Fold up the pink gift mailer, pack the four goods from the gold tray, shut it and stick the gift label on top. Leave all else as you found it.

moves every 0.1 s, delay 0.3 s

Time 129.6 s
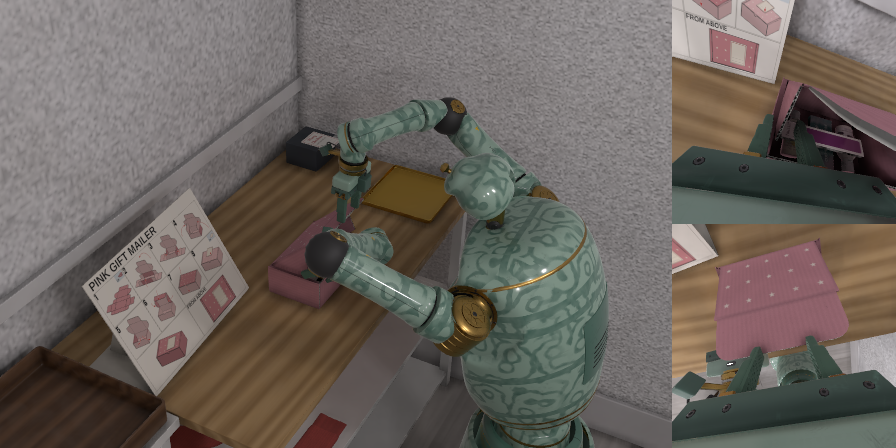C536 R506822706493600504550500587060e568776745 L481853691430559539544493589030e493783613

L524477480e507485484
L518475469500504496500e499498453
L495482464500510489500
L476490463499515485500
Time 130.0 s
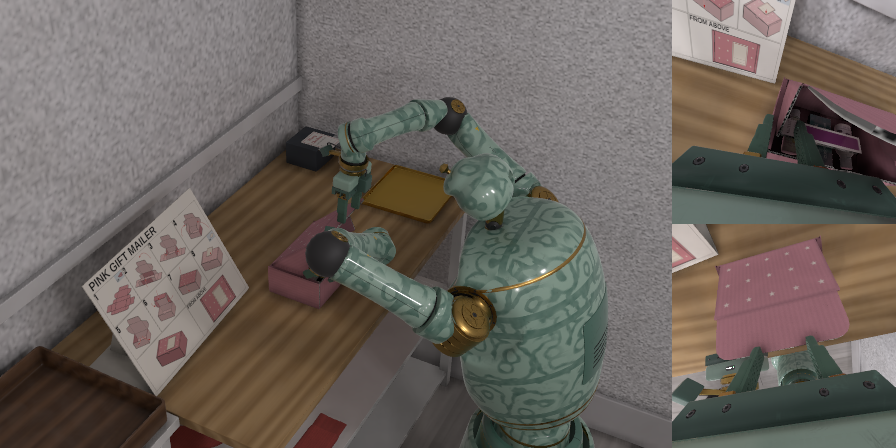C536 R506822706493600503550501587060e568776745 L483850688430559539544493589030e493782612

L471491466498517485493
L472493476494518487500
L472496489489519491493
L472499501485521495500
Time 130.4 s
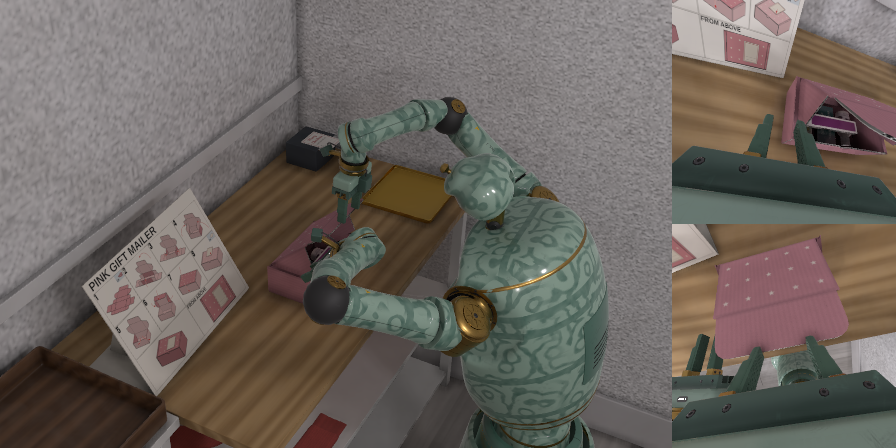C536 R506822705493600503550501587060e568776745 L480843674447570548556487582027e492787583

L471502509482522497493
L471503513480522499500
L471504514479522499492
L473504514480523500500
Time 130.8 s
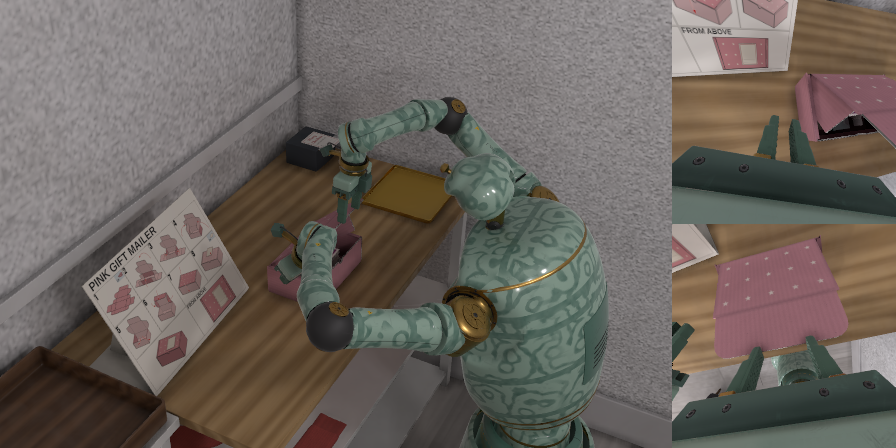C536 R506822706493600503550501587060e568776745 L468842670470583547576491565008e493794572

L476505516482524500500
L481506519486525502500
L485507523490527503500
L490509525493528504500
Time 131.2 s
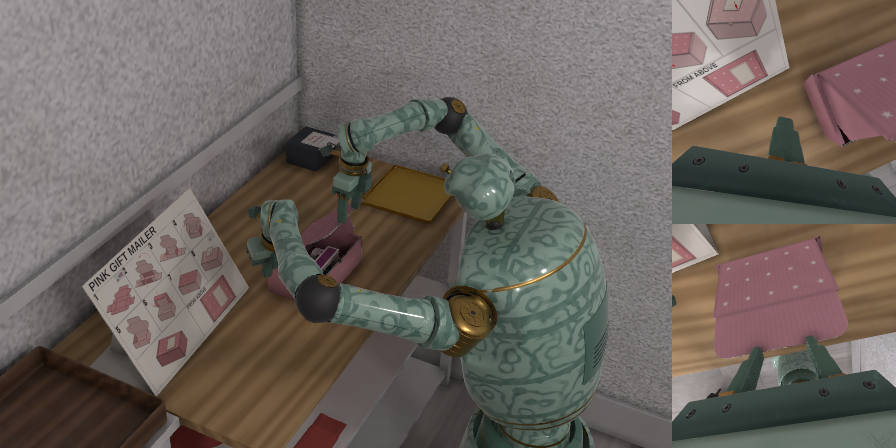C536 R506822706493600503550501587060e568776745 L456844676484595528593505536000e488792590

L493510528496529504500e498512535
L495509529497529504500
L496509530498530504500
L501510532498526503500
